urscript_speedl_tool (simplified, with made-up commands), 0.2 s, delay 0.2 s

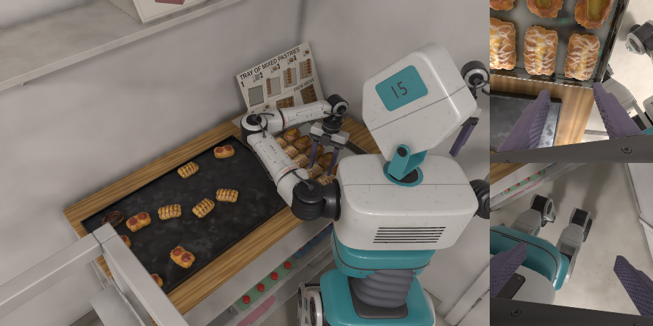R 585 868 896, -13 98 -15, 98 16 16, 128. L 283 1090 1036, -11 97 -20, 87 -1 -50, 62. Base. Camera 1183, 0 72 70, 100 0 0

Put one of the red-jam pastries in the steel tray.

right: speedl(in_tool([0.000, 0.000, 0.000, 0.00, 0.00, 0.00]), a=5)
right: rq_move(0)
left: speedl(in_tool([-0.193, -0.133, 0.044, -0.17, -0.10, -0.59]), a=5)
left: rq_move(131)
set_base([0.000, 0.000, 0.00])
